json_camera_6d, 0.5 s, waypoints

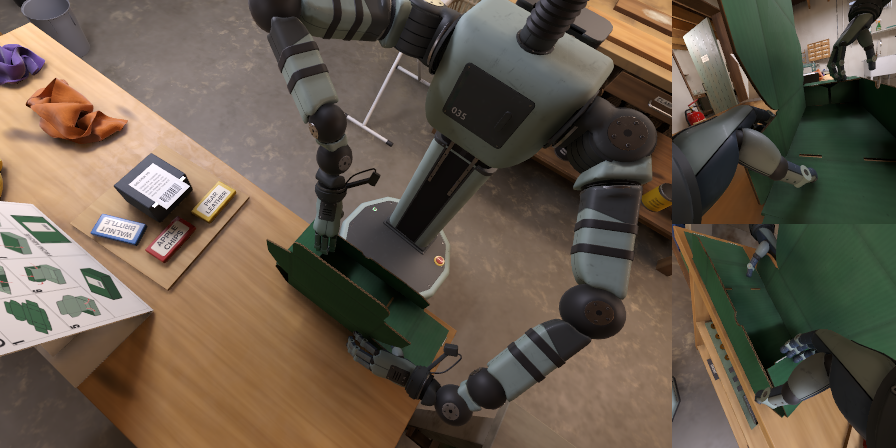R -5 23 793, 4 35 94, -22 92 -33, 63, tips 13 2 105, 18 76 105, 4 79 105, -9 79 101. L 81 253 758, -33 -33 88, 89 19 41, 75, tips 16 3 104, 18 -80 106, 3 -89 105, -11 -90 102. Base. Camera 805, 11 -44 -89
{"right": {"position": [-0.005, 0.023, 0.793], "rotation": [0.974, 0.195, -0.117, -0.224, 0.915, -0.334], "gripper": 0.063, "thumb": [0.013, 0.002, 0.105], "index": [0.018, 0.076, 0.105], "middle": [0.004, 0.079, 0.105], "ring": [-0.009, 0.079, 0.101]}, "left": {"position": [0.081, 0.253, 0.758], "rotation": [0.305, -0.923, -0.235, 0.893, 0.191, 0.408], "gripper": 0.075, "thumb": [0.016, 0.003, 0.104], "index": [0.018, -0.080, 0.106], "middle": [0.003, -0.089, 0.105], "ring": [-0.011, -0.090, 0.102]}, "base": [0.000, 0.000, 0.000]}

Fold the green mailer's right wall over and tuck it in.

{"right": {"position": [-0.031, 0.015, 0.794], "rotation": [0.940, -0.295, 0.169, 0.326, 0.925, -0.195], "gripper": 0.063, "thumb": [0.013, 0.002, 0.105], "index": [0.018, 0.076, 0.105], "middle": [0.003, 0.076, 0.105], "ring": [-0.011, 0.079, 0.103]}, "left": {"position": [0.080, 0.254, 0.764], "rotation": [0.316, -0.921, -0.229, 0.888, 0.202, 0.413], "gripper": 0.075, "thumb": [0.004, 0.005, 0.102], "index": [0.019, -0.078, 0.106], "middle": [0.003, -0.089, 0.105], "ring": [-0.011, -0.090, 0.102]}, "base": [0.000, 0.000, -0.001]}
